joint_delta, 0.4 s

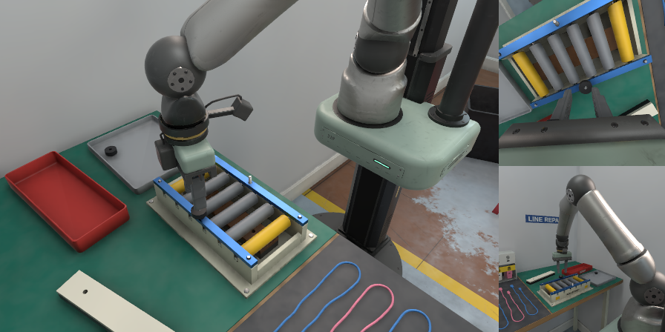R joints -34 36 -46 102 30 56 173, 549 -2 104, -1 0 -100, 30 95 0, 34. Torso joints 461. Base. Camera 786 392 539, -52 -57 -64, -73 68 -1

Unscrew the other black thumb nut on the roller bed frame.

R442537418499566529495500 B500500500
